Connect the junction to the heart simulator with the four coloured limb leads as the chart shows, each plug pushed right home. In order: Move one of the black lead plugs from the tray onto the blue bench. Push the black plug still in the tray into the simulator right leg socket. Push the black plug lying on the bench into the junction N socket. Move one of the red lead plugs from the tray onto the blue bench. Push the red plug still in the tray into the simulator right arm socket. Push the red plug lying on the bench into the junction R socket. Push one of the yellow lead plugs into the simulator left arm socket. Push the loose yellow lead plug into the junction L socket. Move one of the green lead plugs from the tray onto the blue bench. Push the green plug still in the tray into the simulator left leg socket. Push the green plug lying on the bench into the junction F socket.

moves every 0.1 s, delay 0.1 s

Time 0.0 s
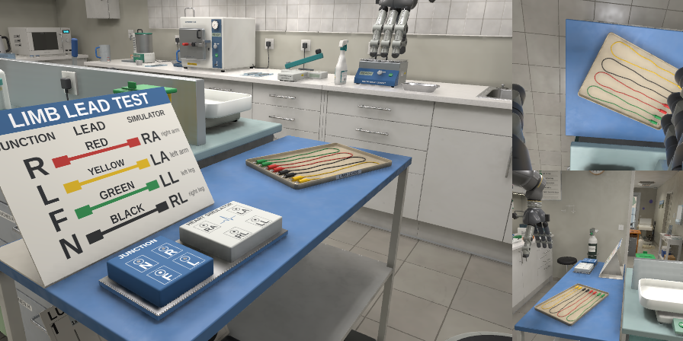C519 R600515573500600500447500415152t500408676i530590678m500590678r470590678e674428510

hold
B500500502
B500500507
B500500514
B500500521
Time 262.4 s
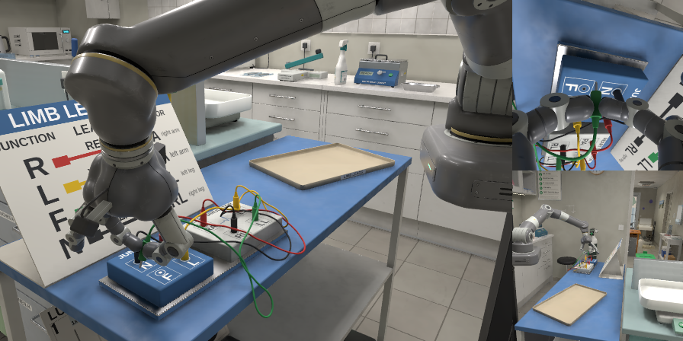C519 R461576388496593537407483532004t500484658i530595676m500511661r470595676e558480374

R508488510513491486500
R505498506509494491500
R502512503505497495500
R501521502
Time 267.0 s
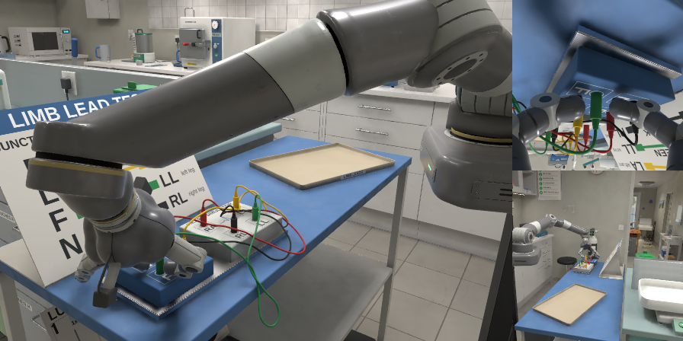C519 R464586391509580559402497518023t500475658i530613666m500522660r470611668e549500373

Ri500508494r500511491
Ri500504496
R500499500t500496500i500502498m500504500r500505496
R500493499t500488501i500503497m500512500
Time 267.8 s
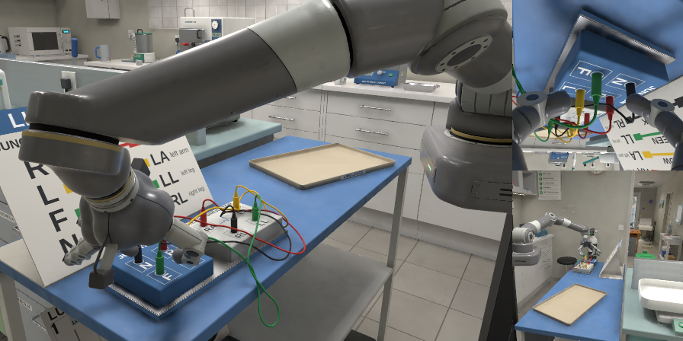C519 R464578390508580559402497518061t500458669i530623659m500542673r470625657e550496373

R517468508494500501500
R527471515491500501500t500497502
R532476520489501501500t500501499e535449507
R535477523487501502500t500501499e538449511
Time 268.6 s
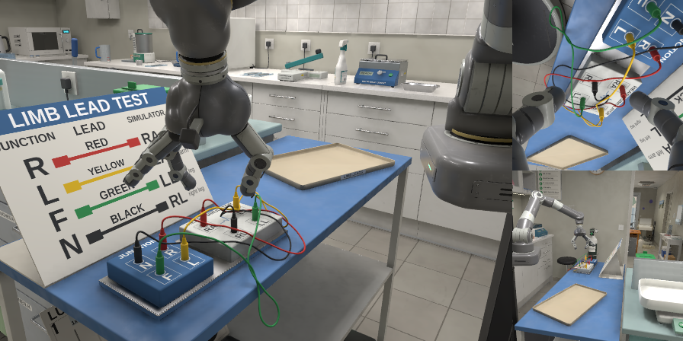C519 R488554404504596529402498519070t500452675i530625657m500546677r470625657e576455383

R530478520485501502500
R528479519485501501500
R522485515488500501500
R515490510492500500500
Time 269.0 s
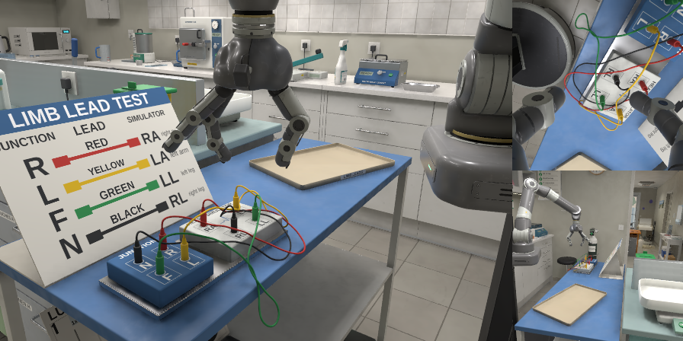C519 R500546411500600508402499520070t500452675i530625657m500546677r470625657e589436406

R508495504496501499500
R502499501
R499500500500500500500
hold
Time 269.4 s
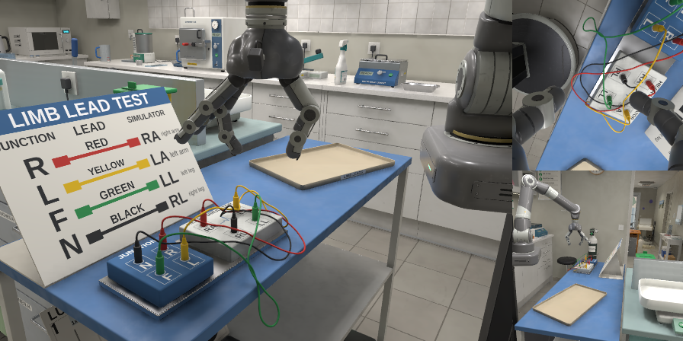C519 R504544414500600500402500521070t500452675i530625657m500546677r470625657e593431416

hold
hold
R500500500
hold
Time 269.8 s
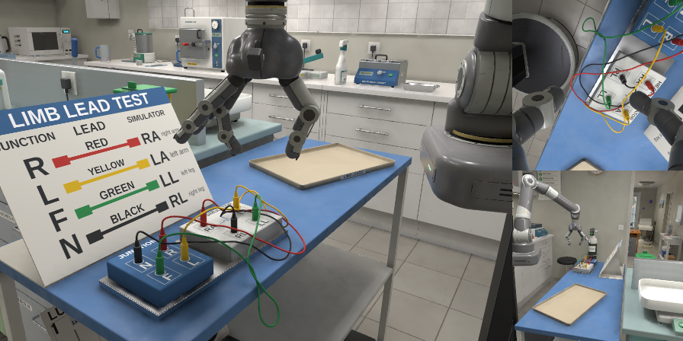C519 R504544414500600500402500520070t500452675i530625657m500546677r470625657e593431416

hold
hold
hold
hold
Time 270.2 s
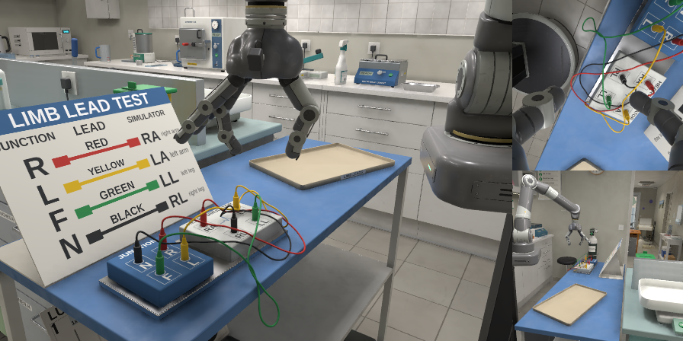C519 R504544414500600500402500520070t500452675i530625657m500546677r470625657e593431416

done
